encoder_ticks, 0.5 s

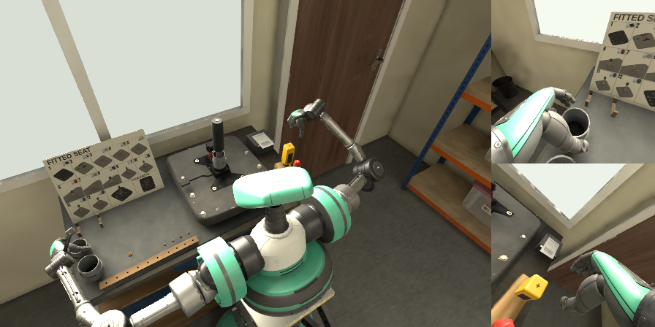R joints 72 80 -22 112 -110 96 -154, 497 -418 1051, 2 -14 -99, 99 -13 4, 55, tips 15 12 125, 21 82 126, 4 82 126, -13 83 122, -28 85 109. L joints 120 97 -113 84 103 -32 33, 550 589 850, 41 -45 -79, -74 -67 0, 80, tips 15 1 124, 24 -93 125, 7 -94 126, -10 -40 66, -22 -39 60. Torso joints 151. Base. Camera -298 363 1914, 60 -38 -71, -52 -85 2
2865,2959,1802,3324,800,3137,300,55,15,12,125,21,82,126,4,82,126,-13,83,122,-28,85,109,3410,3152,757,3000,3224,1684,2427,80,15,1,124,24,-93,125,7,-94,126,-10,-40,66,-22,-39,60,151,0,0,2048

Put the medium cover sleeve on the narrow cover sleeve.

2865,2959,1802,3324,800,3137,300,56,15,12,125,21,82,126,4,82,126,-12,83,122,-28,85,109,3391,3142,736,2991,3246,1723,2416,62,15,-9,124,24,-84,125,6,-85,126,-10,-40,66,-21,-39,59,151,0,0,2048
